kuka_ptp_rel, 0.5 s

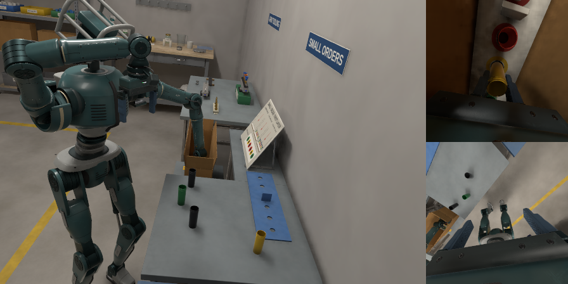R joints 142 28 -110 91 -45 97 -122, 401 -113 1301, 0 0 -100, 0 -100 0, 110. L joints 44 66 -121 71 -84 14 -47, 222 517 633, 1 0 -100, 81 59 1, 33. Torso joints 463. Base. Camera 1093 -754 1685, -48 76 -44, 81 58 12

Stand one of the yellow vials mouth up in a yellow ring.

L: PTP_REL {A1 -7.50, A2 -4.82, A3 6.41, A4 -8.36, A5 10.15, A6 -0.07, A7 -10.94}
L: GRIP(0.0)
